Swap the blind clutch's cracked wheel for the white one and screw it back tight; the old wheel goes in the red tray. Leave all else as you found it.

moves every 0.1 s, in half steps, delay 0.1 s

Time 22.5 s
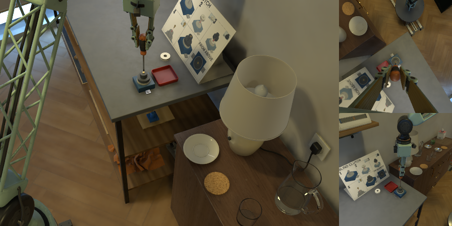C551 R480751542501600502407500537031e437609446

R496500502500580500500
R498500501500580500500
R499500503500580500500
R497500503500580500500
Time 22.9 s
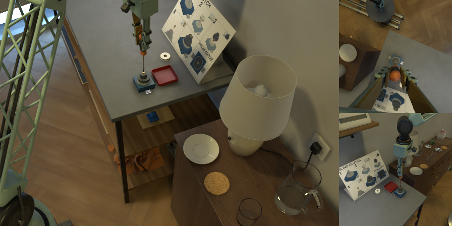C551 R480752542502600501450500587031e436610447

R497500503500580500500
R499500503500580500500
R501500502500582500500
R499500503500580500500
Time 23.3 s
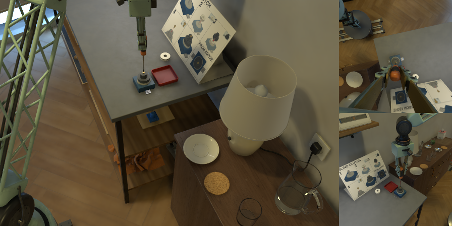C551 R479752543502600500500500600031e436610448

R500500504500580500500
R502498504500582500500
R503498503500584500500
R503500501500584500500
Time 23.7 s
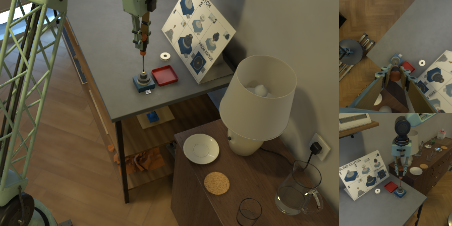C551 R480751543502600498564500577031e437611449

R501502502500584500500
R501500502500566500500
R501500502500532500500
hold
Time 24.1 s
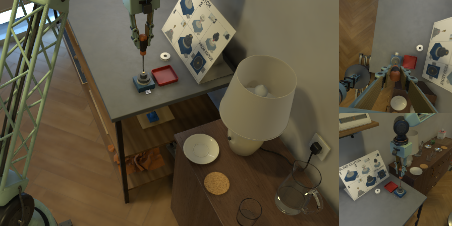C551 R480752544501600498591501541031e437612450

R500500500
hold
R500504500500502500500
R501516502
R501518502500482500500
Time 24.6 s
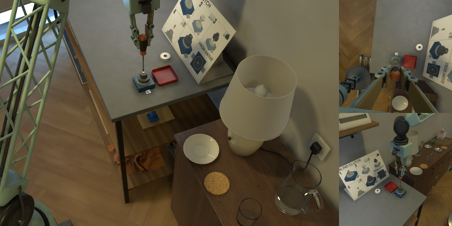C551 R480752544501600498591500541031e438613451

R499510498499448498500
R497506497499426498500
R498506496500418500500
R501506497500416500500
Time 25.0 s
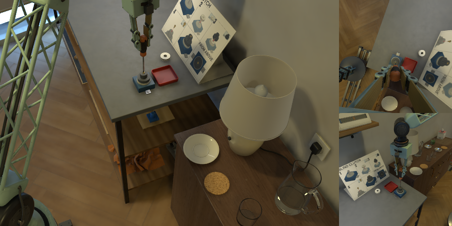C551 R479754544502600498574500567031e437612450

R501506497500416500500
R499506498499416498500
R499506498499416498500
R500506496501416497500
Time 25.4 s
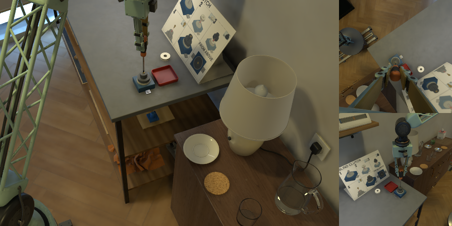C551 R479754543502600499522500597031e437612449

R501506497501416497500
R501506497499418498500
R502506499499420498500
R501506497500420500500
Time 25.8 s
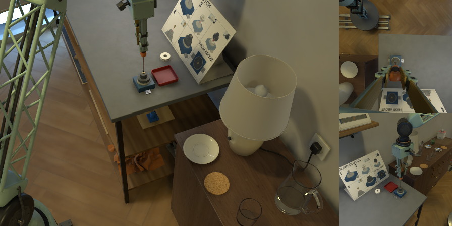C551 R479754542502600501463500593031e436610448

R503506497500420500500
R504506498500420500500
R502506499500418500500
R502506499500418500500
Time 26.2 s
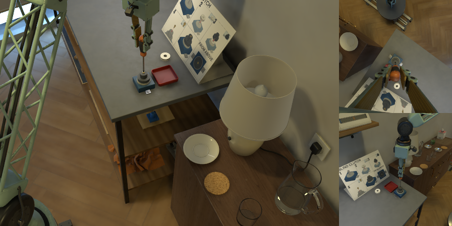C551 R480754542501600502418500557031e437610447

R502506499500420500500
R502506499500420500500
R503506501500420500500
R503506501500420500500
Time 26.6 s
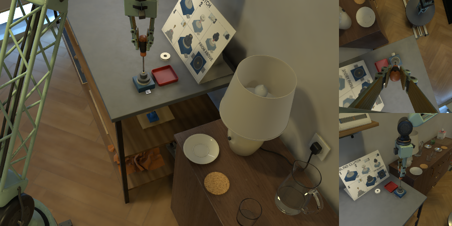C551 R480753542500600503400500494031e438610447

R504504500500420500500
R504504500500418500500
R503504501500416500500
R503504501500416500500
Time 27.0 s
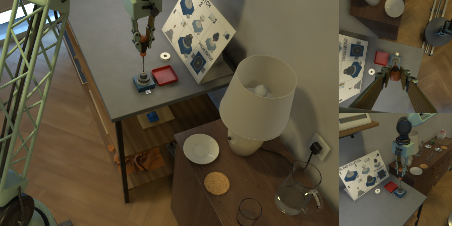C551 R481753542499600502416500445031e439611447

R501504502502416499500
R502504504500416500500
R502504504500416500500
R499504503500416500500
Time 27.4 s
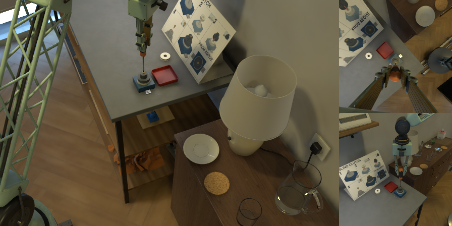C551 R482753542497600501463500407031e440612448

R499504503502418499500
R499504503502416499500
R499504503500414500500
R499504503500416500500
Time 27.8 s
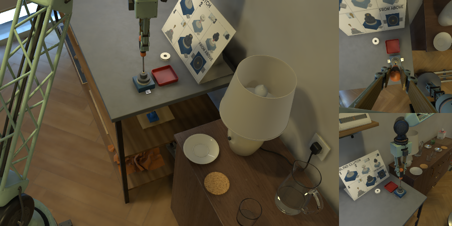C551 R481753543497600499523500403031e440613450

R498494501502444499500
R500486500500482500500
R502484499500528500500
R504492498500564500500
